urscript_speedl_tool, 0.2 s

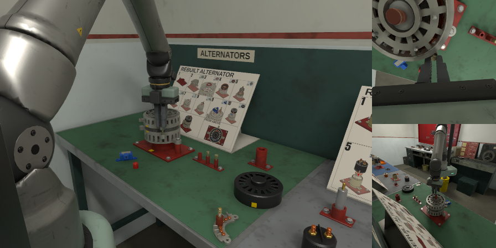R -83 277 820, 0 100 0, 95 0 -33, 9. Base. Camera 404, 0 32 95, 100 1 0

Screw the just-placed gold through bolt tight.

speedl(in_tool([-0.001, 0.003, 0.000, 0.00, 0.00, -0.73]), a=5)
rq_move(228)
set_base([0.000, 0.000, 0.00])
